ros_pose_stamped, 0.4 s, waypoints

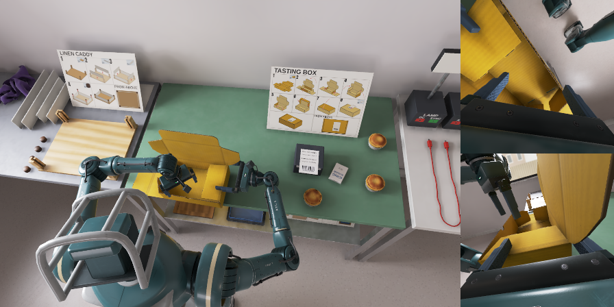R 469 -126 89, 5 99 -12, 100 -5 -1, 110. L 384 23 114, 4 0 -100, -63 78 -2, 110. Base. Camera -49 -359 1220, 48 17 -86, 17 -98 -9
right_pose: {position: {x: 0.4687, y: -0.1260, z: 0.0894}, orientation: {x: -0.545, y: -0.515, z: -0.478, w: 0.458}}
right_gripper: {position: 0.1100}
left_pose: {position: {x: 0.3839, y: 0.0230, z: 0.1140}, orientation: {x: -0.332, y: 0.943, z: -0.006, w: 0.018}}
left_gripper: {position: 0.1099}
base: {forward: 0.0000, left: 0.0000, turn_left: 0.000}

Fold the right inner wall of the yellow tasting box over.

right_pose: {position: {x: 0.4675, y: -0.1255, z: 0.0819}, orientation: {x: -0.545, y: -0.522, z: -0.474, w: 0.453}}
right_gripper: {position: 0.1098}
left_pose: {position: {x: 0.4189, y: -0.0368, z: 0.1282}, orientation: {x: -0.170, y: 0.979, z: -0.007, w: 0.112}}
